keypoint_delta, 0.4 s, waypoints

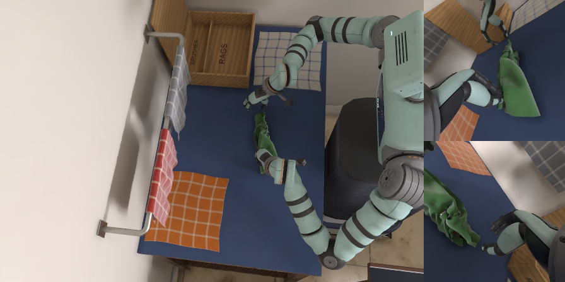R 47 1298 663, 1 100 0, -99 1 -13, 32, tips 13 17 105, 18 62 105, 4 62 105. L 63 1302 453, -3 100 4, 60 5 -80, 0, tips 13 -32 105, 19 -42 105, 2 -39 106. Base. Camera 1364, -8 92 38, 100 9 0

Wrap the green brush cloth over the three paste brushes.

R500500500504499500495499500t500500500i500500501m500500501 L502496500503500496497500504t501483494i498510496m502506497 B500500500
